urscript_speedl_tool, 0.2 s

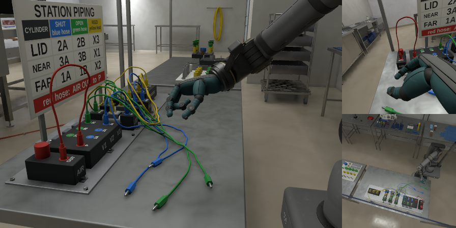R 15 187 573, -38 57 -73, -87 5 49, 11, tips 13 22 104, 13 56 105, 6 36 62. Base. Camera 357, 0 31 95, 100 0 0

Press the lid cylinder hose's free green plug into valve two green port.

speedl(in_tool([-0.144, 0.013, 0.096, 0.00, 0.00, 0.00]), a=5)
rq_move(219)
set_thumb([0.000, 0.000, 0.000])
set_index([0.000, 0.000, 0.000])
set_middle([0.000, 0.000, 0.000])
set_base([0.000, 0.000, 0.00])
